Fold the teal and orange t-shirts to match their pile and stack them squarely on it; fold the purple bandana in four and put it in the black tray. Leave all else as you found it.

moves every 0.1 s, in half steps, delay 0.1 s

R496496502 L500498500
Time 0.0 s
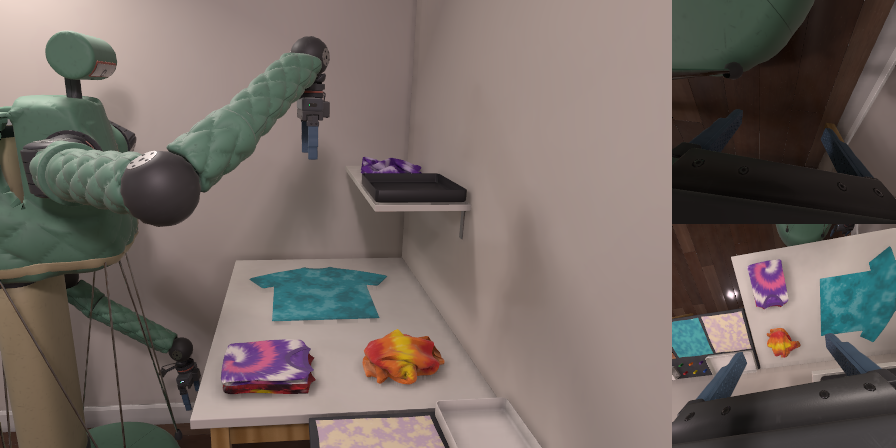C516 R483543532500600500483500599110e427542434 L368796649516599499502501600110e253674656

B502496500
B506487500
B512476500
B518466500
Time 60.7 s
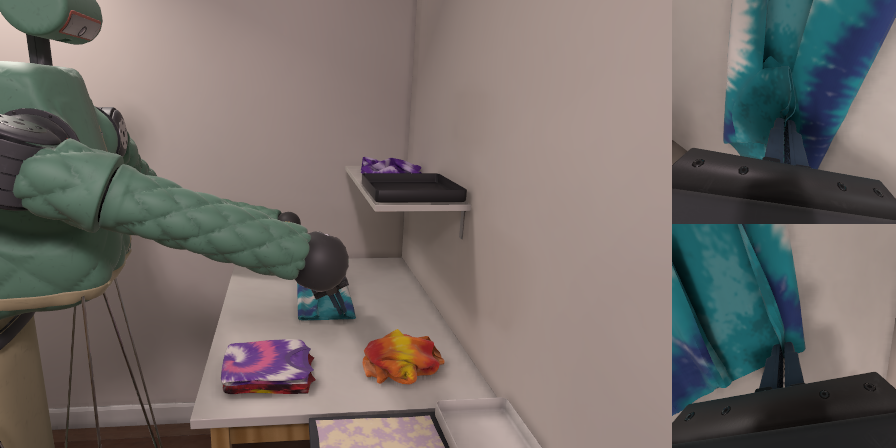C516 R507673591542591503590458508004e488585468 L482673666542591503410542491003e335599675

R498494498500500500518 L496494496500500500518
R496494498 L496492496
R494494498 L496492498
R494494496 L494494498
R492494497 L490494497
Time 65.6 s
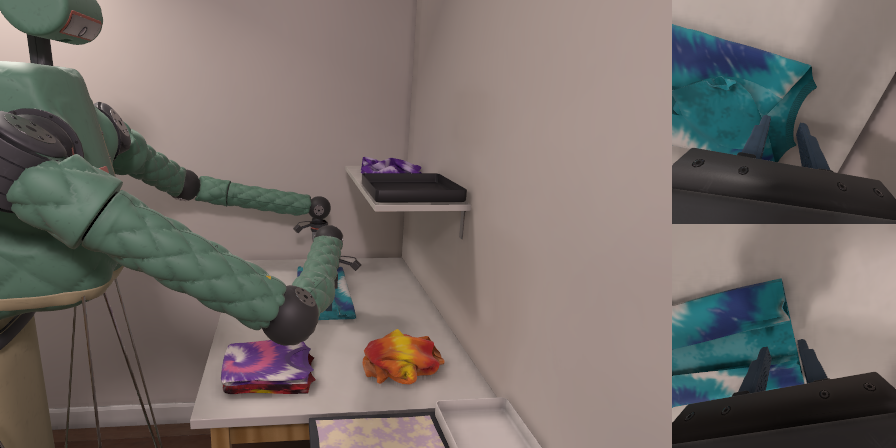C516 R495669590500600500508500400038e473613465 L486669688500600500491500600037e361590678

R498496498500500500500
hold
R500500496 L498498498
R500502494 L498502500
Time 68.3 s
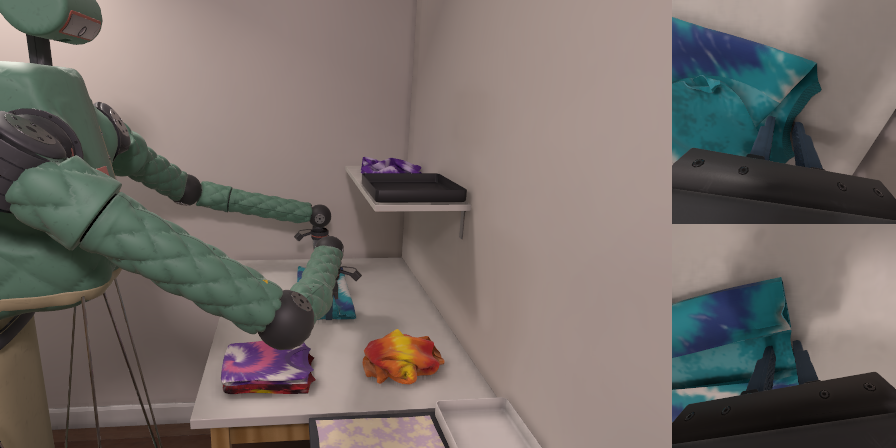C516 R496677590500600501508501400017e471615466 L487677688500600500491500600021e363594676

R498498500498500500497 L498498496500500500496
hold
R498500496500500500500
hold
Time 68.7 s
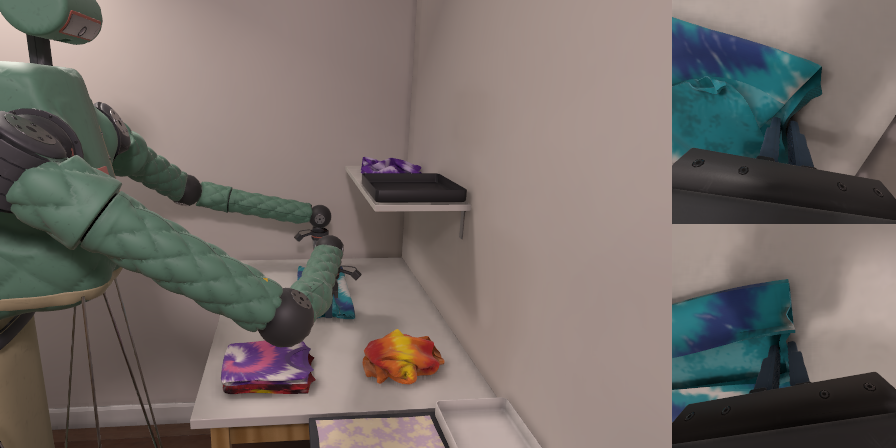C516 R496677591500600500508500400013e471615466 L487677688500600500491500600012e363594676

hold
R498500500500500500494 L498498494500500500494
R498500504500500500494 L499498492500500500494
hold
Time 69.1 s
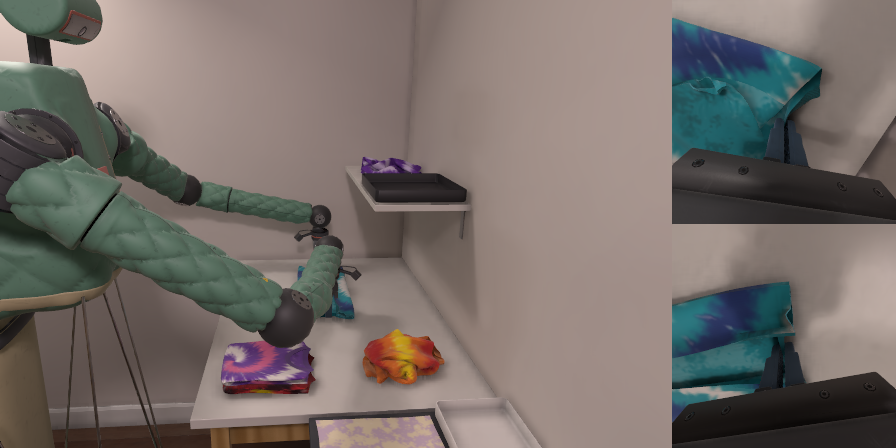C516 R496677592500600500508500400005e471615467 L487677687500600500491500600003e363595676

hold
hold
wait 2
R502498496500498500500 L492496495500498500500
R506496494500494500500 L485494491500494500500
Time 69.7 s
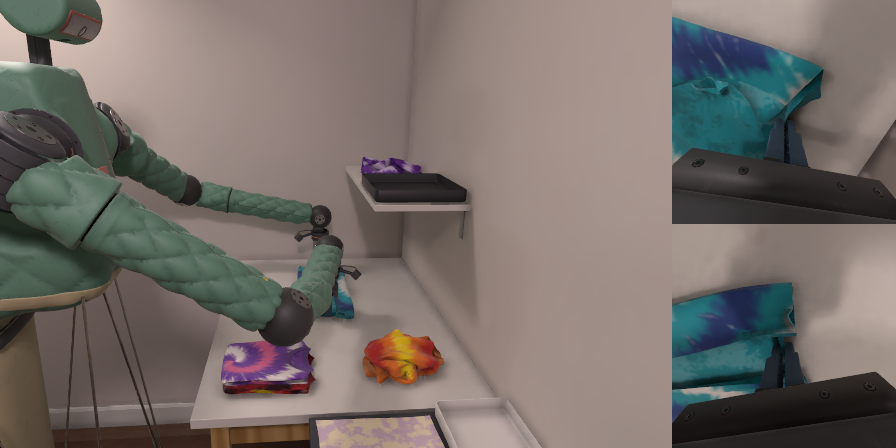C516 R496677592500600500509500400005e471614467 L486677686500600500491500600003e362595676

R511492489500490500500 L479490488502492500500
R515490485500488500500 L475488482502488500500
R517488483500486500500 L468486476500484500500
R519486483500482500500 L462484473500482500500
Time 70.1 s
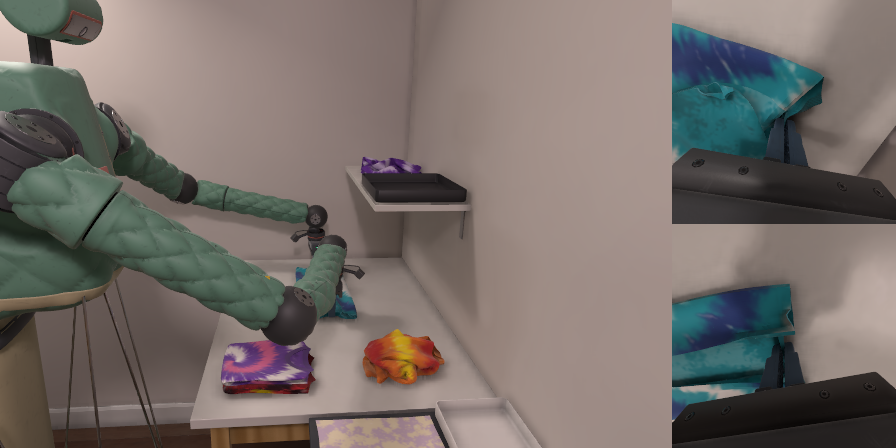C516 R499675589500600500517500402005e473612465 L481675683500600500482500598003e357592678

R519488484500480498500 L460488471500482500500e479488508
R521494484500480498500 L460494471500482500500
R521496486500482500500 L462496471498482500500
R523496488500482500500 L459498469498480500500
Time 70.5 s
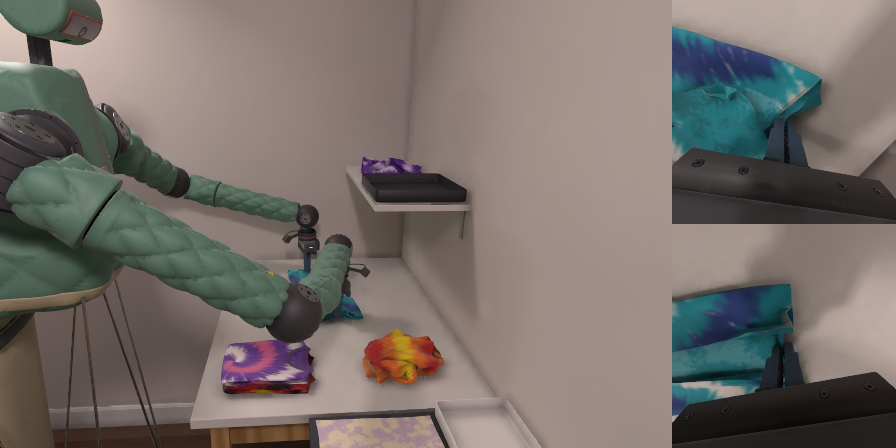C516 R504674587500600500531500405005e476610463 L473674677500600500468500595003e350588680

R521498488500482500500 L461496465500480500500
R519498488500482500500 L461498463500482500500
R517496491502482500500 L463496465500482500500
R517496493502480500500 L463496463500480500500
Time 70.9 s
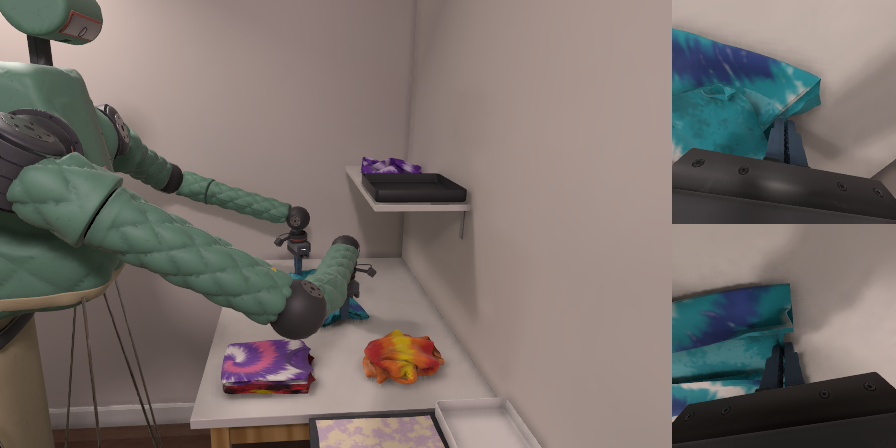C516 R508674585500600500544500410005e478607462 L465675670500600500455500589003e343584682

R517496493500480500500 L463496463500482500500
R517496493500482500500 L463496463500482500500
R518498495500482500500 L465496461500482500500
R516498495500480500500e498496520 L465496461498482500500
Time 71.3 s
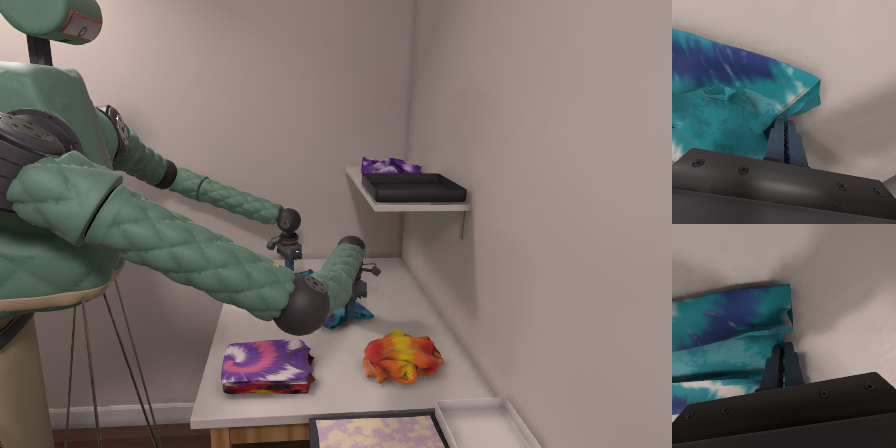C516 R513675584500600500557500418004e480605462 L457674662500600501443500582003e338580683

R512496497500484500495 L471496464498484500500
R510496497500488500500 L476498470500486500500
R508496497500490500500 L480498475500490500500
R506496498500492500500 L487496483500492500500
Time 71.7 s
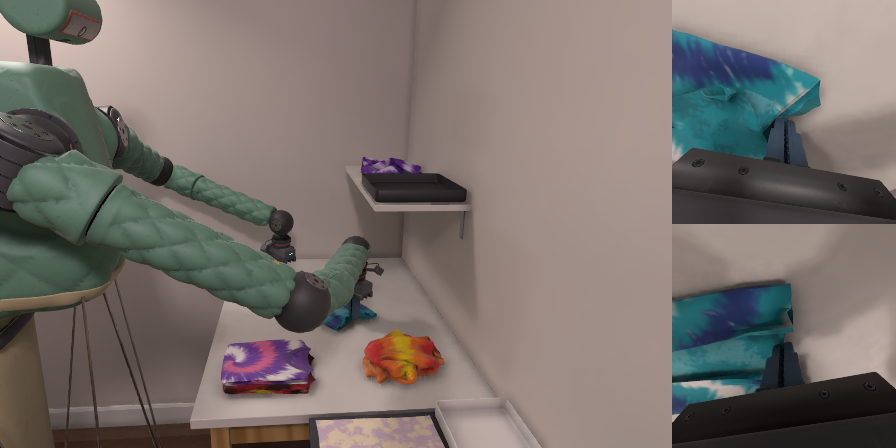C516 R515674584500600500565500424003e480604462 L452675655500600500435500576003e336578684

L493496492
L496496496
hold
hold
hold
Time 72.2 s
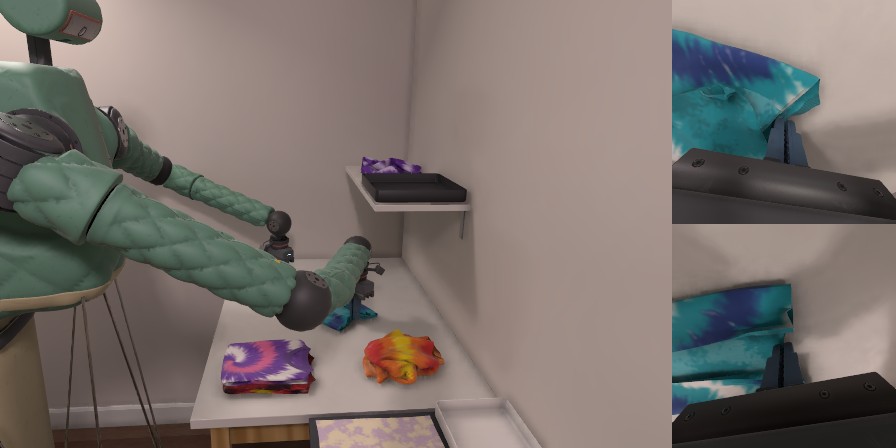C516 R516674584500600500566500425003e480603462 L452674654500600500433500574003e335577684

hold
R500496498500496498500 L493496492500498500500
R504496498500494498500 L489496483500494500500
R506496498502490500500 L482496475500490500500
R508496499502486500500 L477498468500486500500
R512496499500482500500 L473498458500482500500
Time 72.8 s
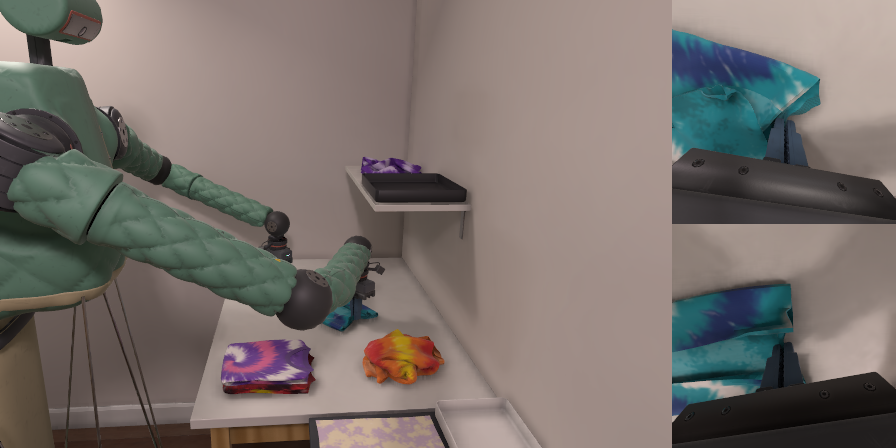C516 R517674584500600500570500429003e481602462 L449674651500600500429500571003e334577684

R512496501500480500500 L468496450500480500500
R510498501500480500500 L468496448500480500500
R510498503500478500500 L470496446500478500500
R510496503500478500500 L470498446500478500500
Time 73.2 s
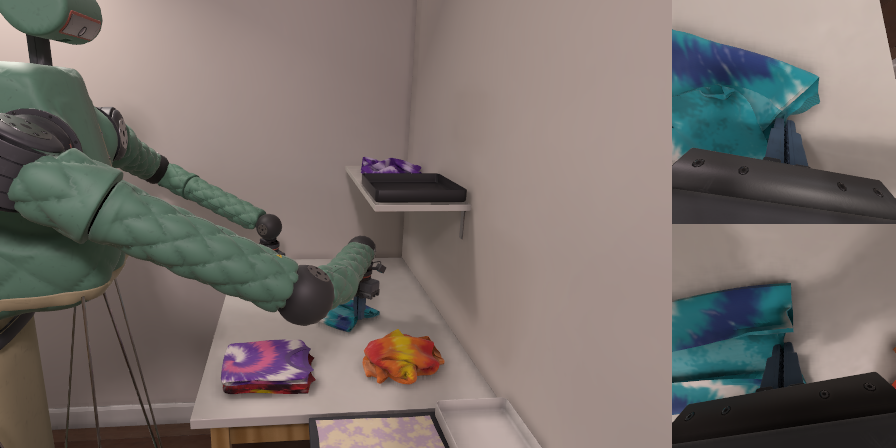C516 R520675584500600500580500440003e481600465 L443674640500600500419500559003e332577684

R508496503500478500500 L470498446500480500500
R506496506500478500500 L472496444500480500500
R507496508500480500500 L473496442500478500500
R505496508502480500500 L476496444500478500500
